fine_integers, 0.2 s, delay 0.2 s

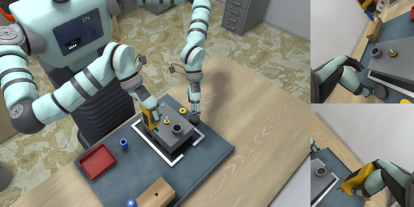R 528 -24 292, 1 -1 -100, 100 0 1, 36, tips 13 14 104, 18 62 105, 4 63 105. L 529 178 146, -1 0 -100, -84 55 1, 55, tips 13 -5 104, 18 -73 105, 3 -74 105. Base. Camera 864 -262 877, -49 37 -79, 66 75 -5
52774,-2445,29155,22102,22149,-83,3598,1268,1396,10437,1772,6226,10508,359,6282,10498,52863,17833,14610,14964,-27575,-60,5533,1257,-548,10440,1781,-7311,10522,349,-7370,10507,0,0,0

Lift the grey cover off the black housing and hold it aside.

60124,-8456,28680,22081,22102,-27,2098,1524,4512,9528,1706,4242,9919,340,5176,10187,53959,13274,15459,18763,-25130,-85,5581,1263,-513,10439,1778,-7333,10521,352,-7392,10509,17,-9,-1
